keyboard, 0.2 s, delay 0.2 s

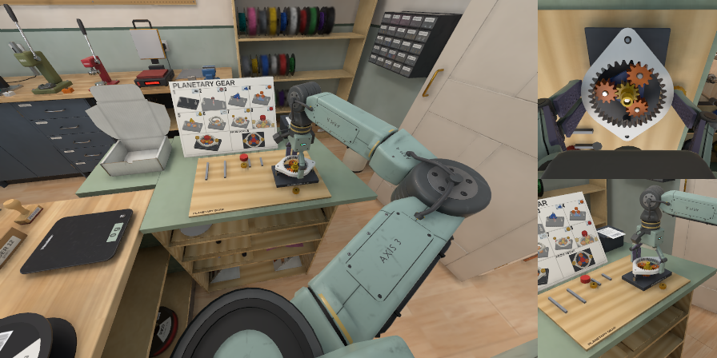R 98 431 506, 0 100 0, 17 0 -99, 111. Camera 491, 0 70 71, 100 0 0

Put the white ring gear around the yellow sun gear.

> f5 x6
